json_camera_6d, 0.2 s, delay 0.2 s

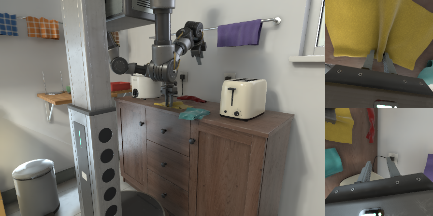R 221 -280 1116, 32 53 79, 30 -85 44, 42. L 43 -21 1265, 1 97 23, 69 16 -70, 27. Base. Camera 1080, -1 -97 -23
{"right": {"position": [0.221, -0.280, 1.116], "rotation": [-0.898, -0.094, 0.430, 0.300, -0.846, 0.441], "gripper": 0.042}, "left": {"position": [0.043, -0.021, 1.265], "rotation": [0.721, -0.166, 0.673, 0.693, 0.158, -0.703], "gripper": 0.027}, "base": [0.000, 0.000, 0.000]}

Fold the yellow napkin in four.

{"right": {"position": [0.221, -0.280, 1.116], "rotation": [-0.898, -0.094, 0.430, 0.300, -0.846, 0.441], "gripper": 0.042}, "left": {"position": [0.043, -0.019, 1.265], "rotation": [0.720, -0.165, 0.674, 0.694, 0.157, -0.703], "gripper": 0.024}, "base": [0.000, 0.000, 0.000]}
